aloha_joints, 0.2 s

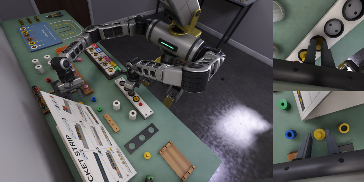R joints 75 41 -73 68 94 -78 -53, 568 -222 53, 9 36 -93, 97 -23 0, 30. L joints 108 3 -113 106 102 -65 24, 324 -45 52, 0 0 -100, -96 -29 0, 12. Torso joints 391. Base. Camera 720 251 696, -51 -34 -79, -64 76 9
[1.882, 0.049, -1.966, 1.852, 1.786, -1.130, 0.412, 0.11, 1.315, 0.716, -1.281, 1.193, 1.646, -1.370, -0.917, 0.27, 0.391, 0.000, 0.000, 0.000]

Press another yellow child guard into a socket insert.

[1.881, 0.047, -1.966, 1.849, 1.789, -1.134, 0.410, 0.00, 1.286, 0.706, -1.284, 1.181, 1.634, -1.342, -0.927, 0.27, 0.391, 0.000, 0.000, 0.000]
